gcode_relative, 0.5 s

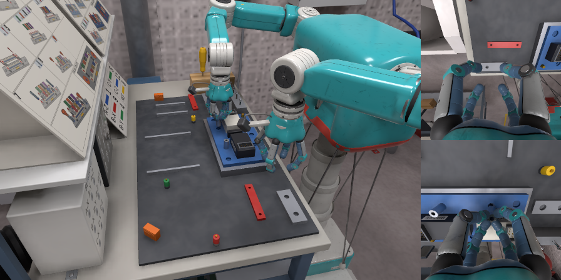R 418 -54 97, 0 0 -100, -71 -70 0, 7, tips 0 -11 122, 15 0 122, 0 9 121, -8 0 121. L 370 309 199, 0 -1 -100, 69 -72 1, 44, tips 0 29 123, 28 0 123, 0 -28 123, -28 0 123. Base. Camera 625 780 636, -17 -79 -60, -98 21 1

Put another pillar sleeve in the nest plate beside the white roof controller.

T1 G91 G1 X1.6 Y0.4 Z-7.5 A-1.4 B5.7 C-0.1 S0.0
T1 M100 (index) -1.1 0.0 -1.2
T1 M100 (middle) 0.0 0.1 1.0
T1 M100 (ring) -1.1 0.0 1.1
T2 G91 G1 X0.0 Y0.0 Z0.0 A0.0 B0.0 C0.0 S44.1
